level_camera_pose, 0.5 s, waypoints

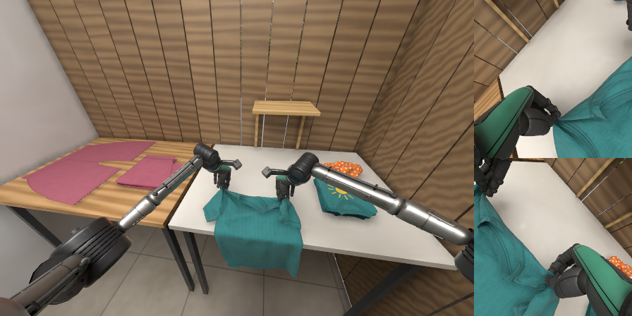R 165 467 435, 0 99 -14, -6 14 99, 0, tips 19 44 122, 19 60 126, 4 55 126, -13 49 121, -28 51 109. L -62 466 499, -6 99 -13, -36 -14 -92, 0, tips 16 -53 121, 23 -57 127, 1 -49 127, -12 -47 122, -27 -49 109. Base. Camera 1342, -1 54 84, 100 2 0
R541617359500599486494514599000t500500500i500500500m500500500r500500500l500500500 L484616375494599487464486408000t500500500i500500500m500500500r500500500l500500500 B500500500

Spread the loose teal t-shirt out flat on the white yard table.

R542617359501599487495513599000t501530482i500476489m500489494 L485617375495599488464487408000t505473482i496528487m504513493 B578500501
